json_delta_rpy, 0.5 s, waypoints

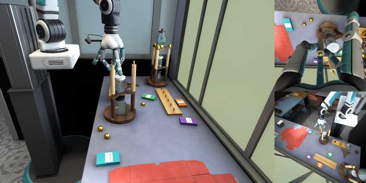R 365 -260 310, 0 0 -100, 83 56 0, 17, tips 0 -16 146, 100 -32 140, 10 14 147, -10 13 147, -97 -32 142. Base. Camera 326 -981 531, 20 88 -43, 98 -20 4

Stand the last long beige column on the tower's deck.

{"arm": {"position": {"x": -0.2, "y": -0.1, "z": -16.5}, "rotation": {"roll": -0.2, "pitch": -0.2, "yaw": 0.0}, "grip": 0.02, "thumb": {"thumb_x": 0.0, "thumb_y": 8.9, "thumb_z": -4.5}, "index": {"index_x": -0.1, "index_y": 0.1, "index_z": 0.3}, "middle": {"middle_x": -4.7, "middle_y": -6.4, "middle_z": -3.6}, "ring": {"ring_x": 4.5, "ring_y": -6.4, "ring_z": -3.6}, "little": {"little_x": -2.5, "little_y": -0.9, "little_z": -1.9}}, "base": {"forward": -0.1, "left": -0.2, "turn_left": 0.0}}
